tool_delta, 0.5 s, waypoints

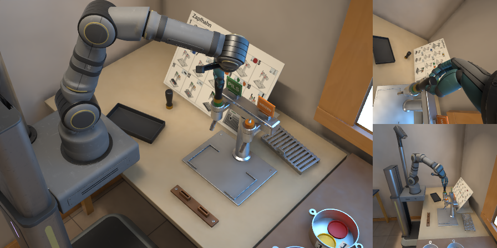R 99 853 958, 0 100 0, -4 0 100, 19, tips 13 23 104, 20 53 105, 6 55 105. Base. Camera 1198, 1 73 68, 100 -1 0

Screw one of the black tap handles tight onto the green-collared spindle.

R500501500500500559485t503527489i498487496m499487494 B500500500
